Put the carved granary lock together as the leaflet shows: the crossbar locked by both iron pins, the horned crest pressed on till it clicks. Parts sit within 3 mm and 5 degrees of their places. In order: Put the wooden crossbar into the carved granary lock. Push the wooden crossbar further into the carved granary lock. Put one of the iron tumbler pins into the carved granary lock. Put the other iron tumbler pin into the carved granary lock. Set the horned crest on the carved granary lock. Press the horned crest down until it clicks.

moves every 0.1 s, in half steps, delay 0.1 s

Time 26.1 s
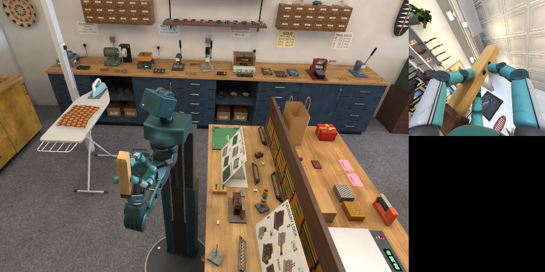C536 R446626375489437423423457547034t500486649i528516653m475514656e434716406

B555499485
B551499485
B547499486
B541499489
R502498504 B537500491
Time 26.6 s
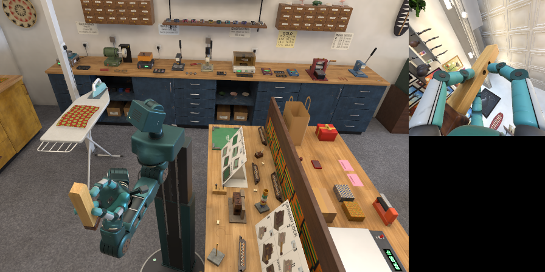C536 R431626349484437424426457552034t500486649i528516653m475514656e420716380

B533500493
B529500493
B523500493
B518500495
B513500496
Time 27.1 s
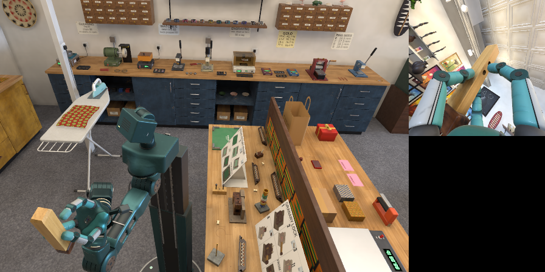C536 R421626334481437425428457554034t500486649i528516653m475514656e412716365

B508500497
hold
B501500501
B502500506
B505500513
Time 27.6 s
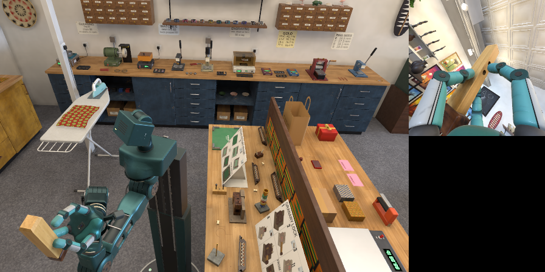C536 R420626330481437425428457554034t500486649i528516653m475514656e411716362

B507500519
B508500525
R501500496 B510500531
B512500537
B514500542
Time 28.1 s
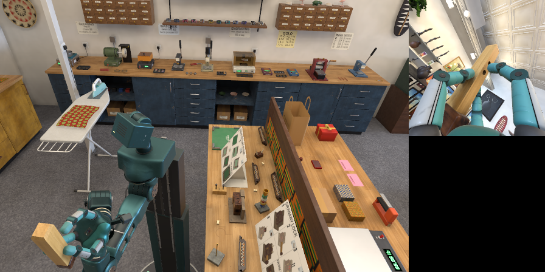C536 R428626325487437424424457549034t500486649i528516653m475514656e417716356

R503500500 B515501547
B517501553
B518501557
B520501561
B521501565
